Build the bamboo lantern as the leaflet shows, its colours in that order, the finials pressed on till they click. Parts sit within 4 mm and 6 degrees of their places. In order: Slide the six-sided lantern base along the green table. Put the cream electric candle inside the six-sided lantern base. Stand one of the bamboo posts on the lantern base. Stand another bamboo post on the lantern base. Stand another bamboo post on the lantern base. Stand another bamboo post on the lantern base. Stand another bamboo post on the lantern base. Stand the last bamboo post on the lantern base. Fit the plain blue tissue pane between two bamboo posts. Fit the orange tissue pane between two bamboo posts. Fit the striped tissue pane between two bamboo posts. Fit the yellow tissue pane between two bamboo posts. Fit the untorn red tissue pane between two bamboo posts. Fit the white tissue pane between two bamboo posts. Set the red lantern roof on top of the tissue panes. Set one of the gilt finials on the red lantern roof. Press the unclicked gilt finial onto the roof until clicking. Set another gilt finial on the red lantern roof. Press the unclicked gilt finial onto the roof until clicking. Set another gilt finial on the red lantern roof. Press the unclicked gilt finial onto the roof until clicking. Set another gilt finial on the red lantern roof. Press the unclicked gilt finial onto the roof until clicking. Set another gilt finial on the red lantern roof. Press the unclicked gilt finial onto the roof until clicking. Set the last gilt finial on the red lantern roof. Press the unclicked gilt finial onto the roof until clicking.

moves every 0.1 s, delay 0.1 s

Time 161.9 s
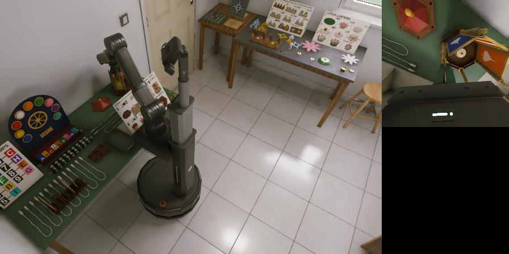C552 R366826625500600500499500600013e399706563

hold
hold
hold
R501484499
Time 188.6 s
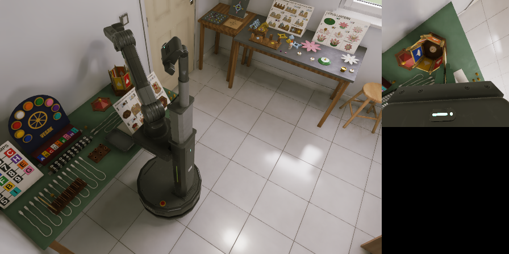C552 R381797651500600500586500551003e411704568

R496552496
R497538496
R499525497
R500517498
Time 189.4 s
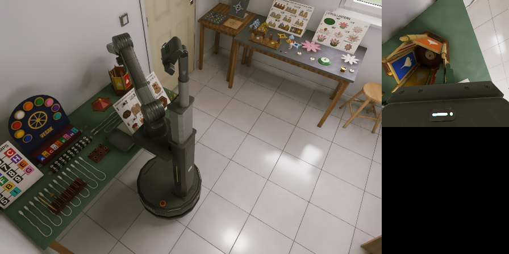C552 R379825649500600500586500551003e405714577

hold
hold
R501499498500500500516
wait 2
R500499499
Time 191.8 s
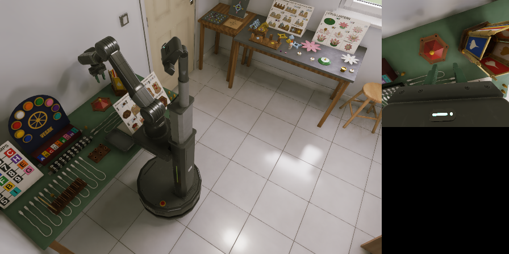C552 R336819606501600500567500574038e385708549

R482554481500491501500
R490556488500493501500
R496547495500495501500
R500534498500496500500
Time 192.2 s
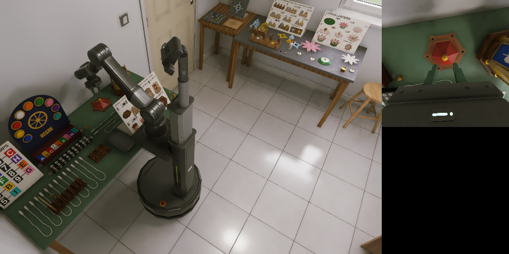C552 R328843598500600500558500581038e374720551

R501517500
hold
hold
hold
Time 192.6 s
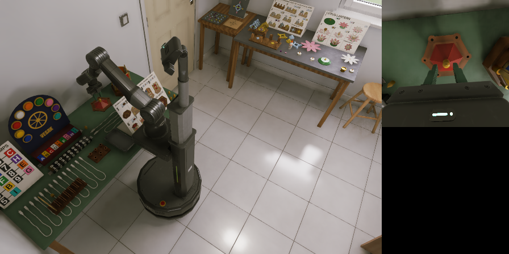C552 R328849598500600500556500583038e372722552

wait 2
R502499500
hold
R501500500
hold
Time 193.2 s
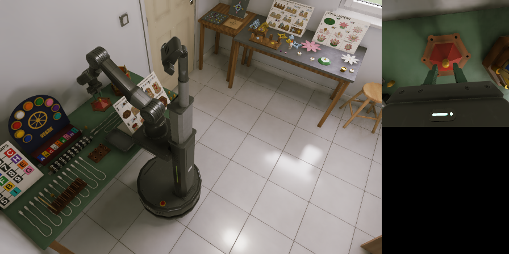C552 R329849598500600500556500583038e372722553

R501499500
hold
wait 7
R501507499
R501515499
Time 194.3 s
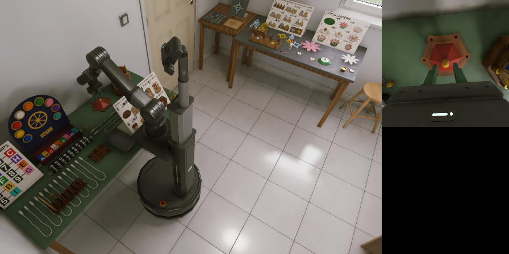C552 R329849598500600500556500583038e372722553

R501519500
R501517500
R501509499
hold
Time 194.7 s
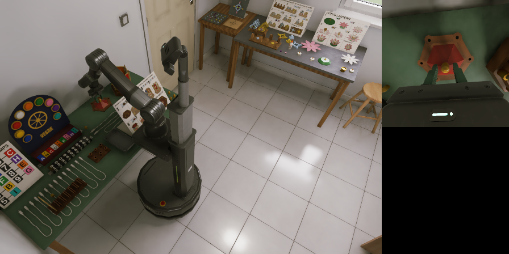C552 R329857598500600500556500583038e370727554

hold
R501499500500500500462
hold
hold
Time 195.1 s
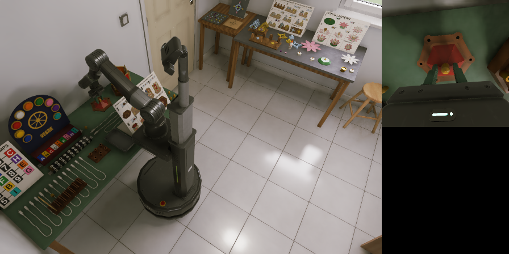C552 R329857598500600500556500583037e370727554

hold
hold
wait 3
R500492499
R500482499
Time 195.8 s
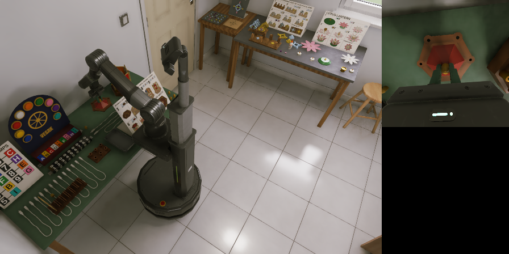C552 R329857598500600500556500583019e370727554

R501465500500499501500
R501449500
R501439499500499500500
R501437500
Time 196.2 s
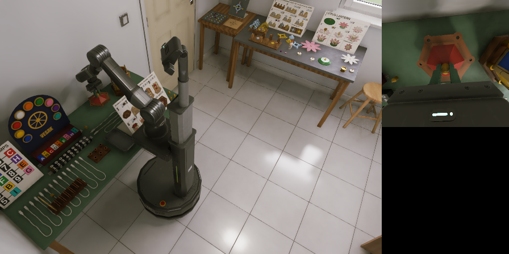C552 R329839598499600500555500583019e375718551

R503436503500498499500
R507437507
R515442516500499500500
R523450526500498500500
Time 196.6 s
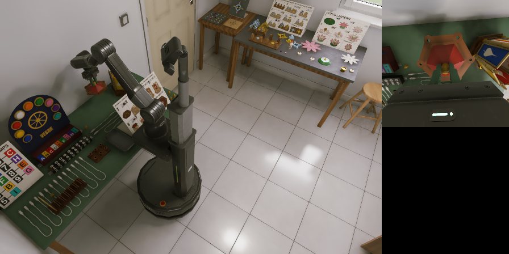C552 R331812601500600500554500584019e386705546

R532465536
R538479543500499500500
R541491547500499500500
R542498548500499500500
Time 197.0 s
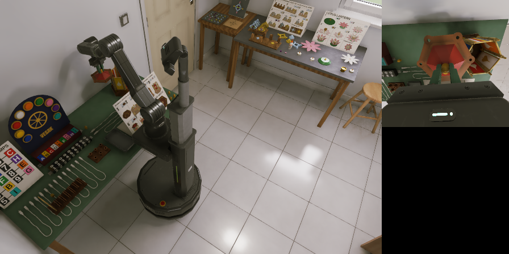C552 R345798618500600500552500586019e396700550

R541502547500498500500
R539504543
R529509532
R517513519
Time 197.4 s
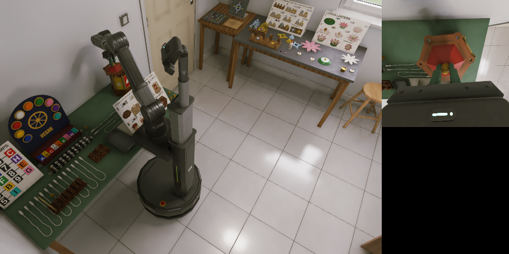C552 R363800638500600499550501587019e402704562

R507509507501499500500
hold
R501499498
hold
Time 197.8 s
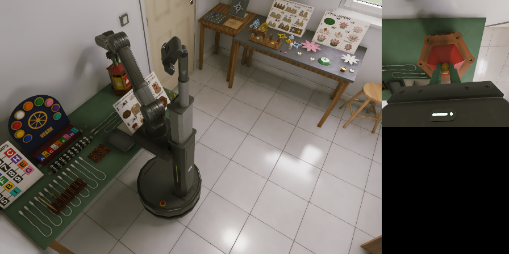C552 R365803641500600500549501587019e403706566

R500499499
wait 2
R499498498
hold
R500499498
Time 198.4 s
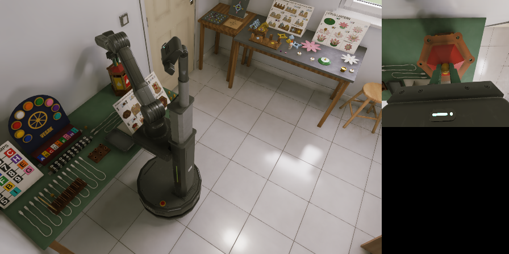C552 R365803641500600500549501587019e403706566

hold
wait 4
R501503499
R502507499
R501508499
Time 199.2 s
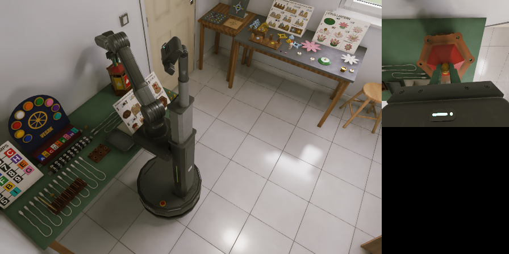C552 R365805641500600500549501587019e403706566

R501508499
R501509498
R500508498
R500504499
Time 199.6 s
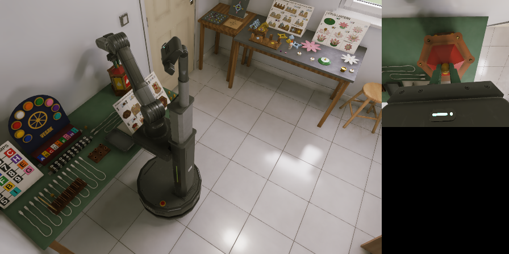C552 R366809641500600499549501587019e402707567

hold
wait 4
R501500499
hold
hold
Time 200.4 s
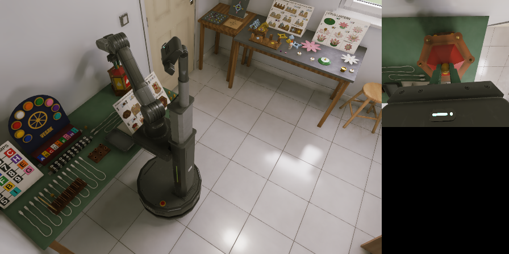C552 R366810641500600500549500587019e402708567

R500500498
hold
R500500499500500500515
hold
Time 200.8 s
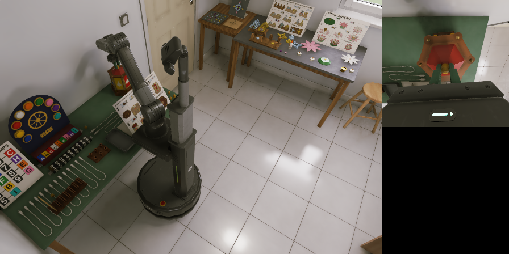C552 R366810641500600500549500587019e402708567

hold
hold
hold
hold
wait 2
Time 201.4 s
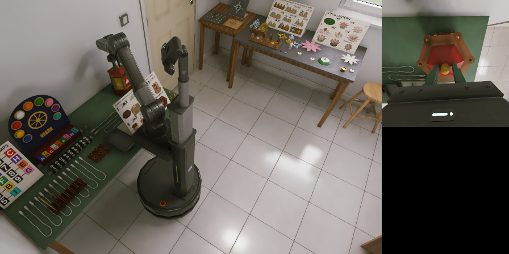C552 R366810641500600500549500587034e402708567

R500485498
R500472497
R496470489
R490477478
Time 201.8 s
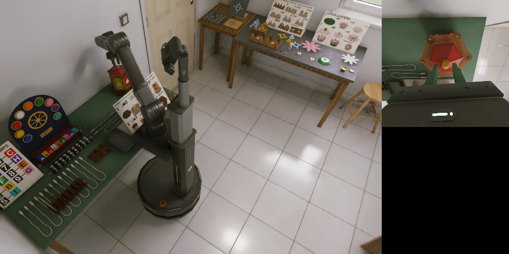C552 R365802641500600500549500587034e403706566

R482495463
R477512452
R474519447
R474520446
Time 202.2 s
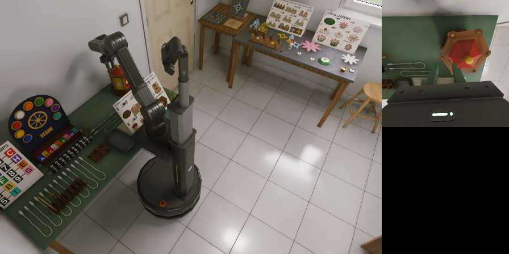C552 R357803623500600500549500587034e402700556

R475521446
R475521447
R474521447
R474521446
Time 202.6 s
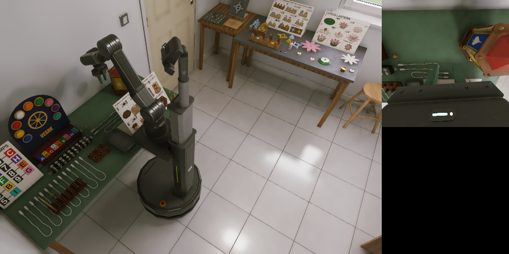C552 R344814597500600500549500587034e394698543

R475520446
R475520447
R475521447
R474521447
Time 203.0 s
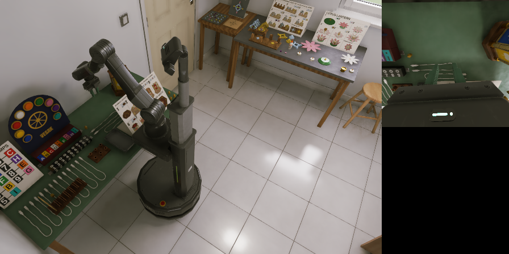C552 R332823573501600500549500587034e386700533

R474521447
R475521448
R476524449
R477530452
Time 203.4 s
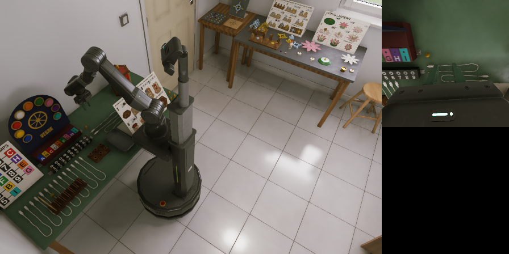C552 R322832552501600500549499587034e378704524

R481540462
R487547473
R494542485
R498531494500500501500
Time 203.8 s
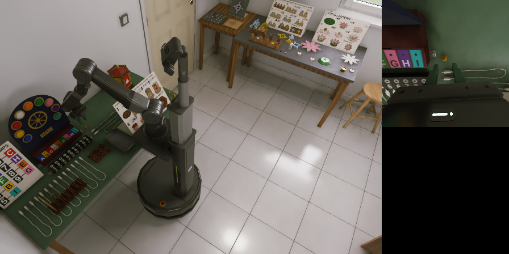C552 R314851537501600500549499587034e366715516

R501516499
hold
hold
hold
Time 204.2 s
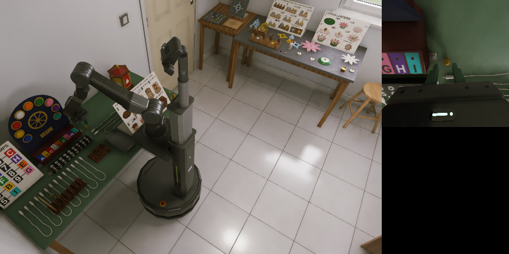C552 R314857536500600500549500587034e361721515

hold
hold
R501499501
R502499502
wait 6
R500507501
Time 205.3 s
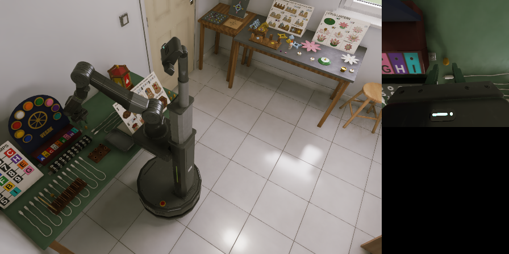C552 R314857537500600500549500587034e361721516

R500515502
R500519502
R500516502
R501509501
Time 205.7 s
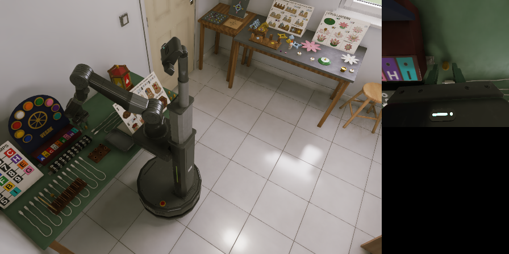C552 R314864537500600500549500587034e358726516

hold
hold
R501499500500500500466
hold
hold
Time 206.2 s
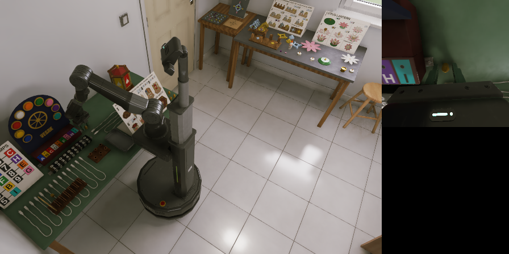C552 R314865537500600500549500587034e357727516

hold
hold
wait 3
R501489501
R501476502
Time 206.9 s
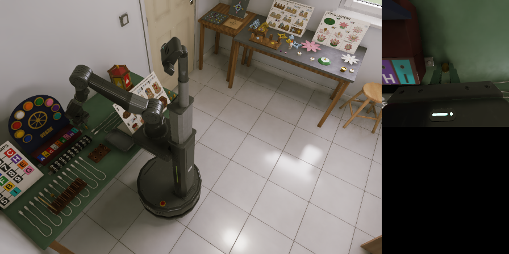C552 R314865537500600500549500587017e358725516

R503459506
R506447513
R511448527
R516456541
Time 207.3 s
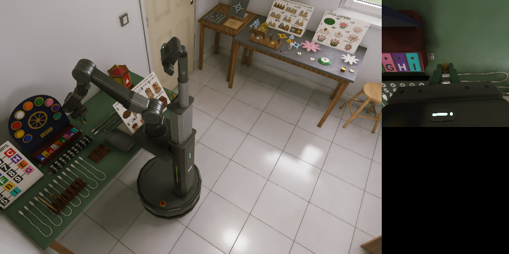C552 R315845542500600500549500587017e369712519

R519467551
R521476556
R521480559
R522481559
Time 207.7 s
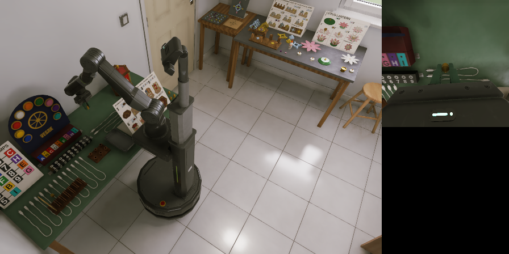C552 R322833562500600500549500587017e376707529

R522481558
R522481558
R522481559
R522481559
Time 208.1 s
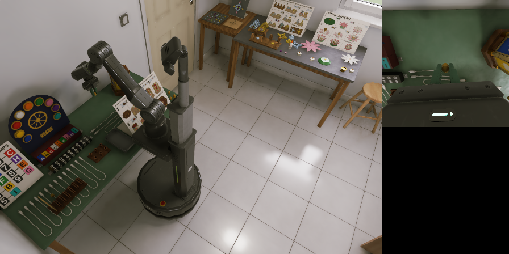C552 R332825588500600500549500587017e384705542

R521481558
R521481558
R521481558
R521481558
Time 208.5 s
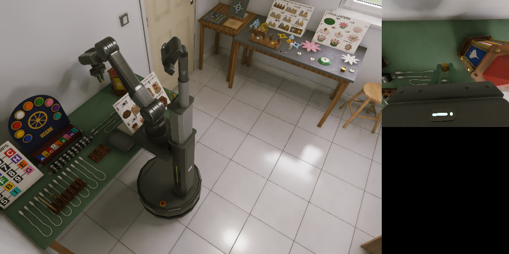C552 R341816615500600500549500587017e390707554

R522481558
R521482558
R520484555
R519489550
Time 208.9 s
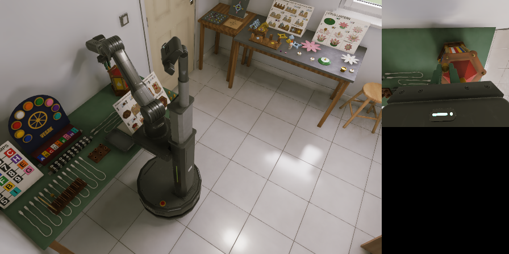C552 R351807644500600500549500587017e395716571

R513503534
R507516517
R502513505
R500504500
